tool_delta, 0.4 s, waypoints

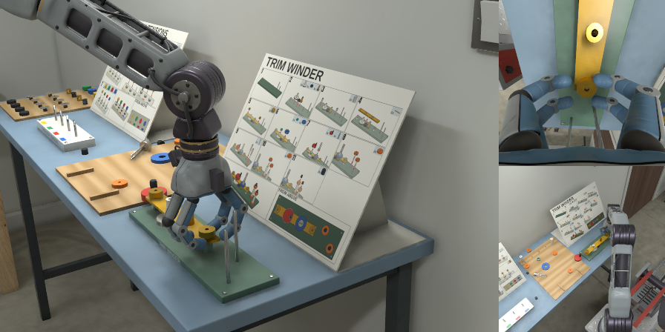R -90 478 941, 0 100 1, 79 -1 61, 28, tips 18 -21 131, 18 23 131, -18 22 131, -18 -21 131. Base. Camera 1335, -2 35 94, 100 4 0

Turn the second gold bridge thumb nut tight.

R521512500500500500498t500500500i500498500m500499500r500500500 B500500500
